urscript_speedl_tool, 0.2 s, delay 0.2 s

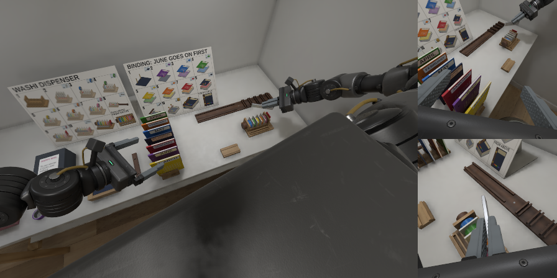R 269 600 529, -77 61 19, 17 -9 98, 5. L -187 447 204, 55 53 65, 74 6 -67, 110. Base. Camera 1536, 0 87 49, 100 0 0

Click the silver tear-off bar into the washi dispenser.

speedl(in_tool([-0.046, -0.098, 0.027, 0.45, 0.05, -0.40]), a=5) # right
rq_move(255) # right
speedl(in_tool([0.000, 0.000, 0.000, 0.00, 0.00, 0.00]), a=5) # left
rq_move(0) # left
set_base([0.000, 0.000, 0.00])
